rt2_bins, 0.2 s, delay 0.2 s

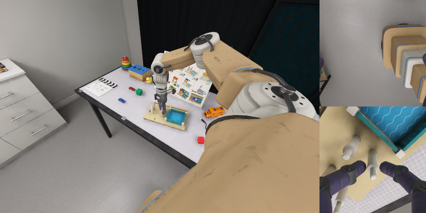R 398 -471 826, -3 0 -100, -86 51 3, 17, tips 0 -17 145, 0 17 146. L 404 355 1136, 0 0 -100, 0 -100 0, 126, tips 0 75 146, 0 -74 147. Base. Head -50 45. Camera 74 -63 1382, 45 -54 -71, -77 -64 0

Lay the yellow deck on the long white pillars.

0 127 129 148 128 128 128 213 128 128 128 128 128 128 128 128 128 128 128 128 0 128 128 128 128 128 128 128 128 128 128 128
